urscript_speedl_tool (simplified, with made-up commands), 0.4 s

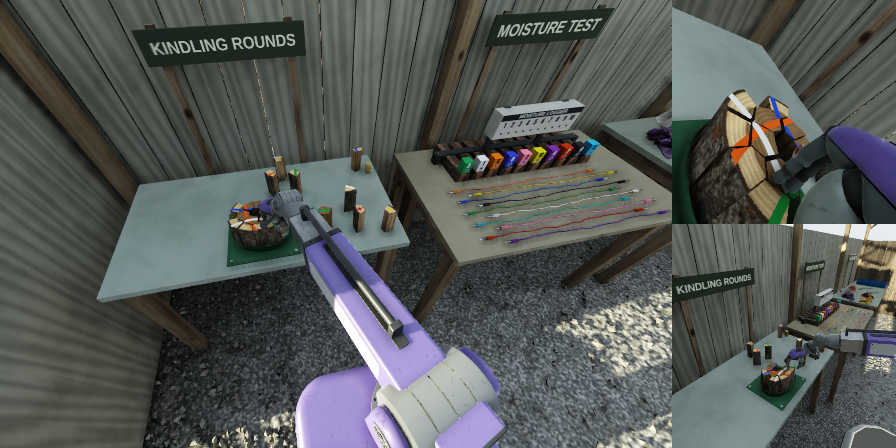R -230 735 625, -5 99 9, -69 -10 72, 44, tips 15 18 122, 23 77 123, 6 77 123, -9 31 78, -18 32 70. Base. Head -12 50. Camera 874, 0 77 64, 100 0 0

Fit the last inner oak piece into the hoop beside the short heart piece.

speedl(in_tool([-0.001, 0.007, 0.003, 0.00, 0.00, 0.00]), a=5)
rq_move(133)
set_thumb([0.000, 0.000, 0.000])
set_index([0.000, 0.000, 0.000])
set_middle([0.000, 0.000, 0.000])
set_ring([0.000, 0.000, 0.000])
set_little([0.000, 0.000, 0.000])
set_base([0.000, 0.000, 0.000])
set_head([0.00, 0.00])
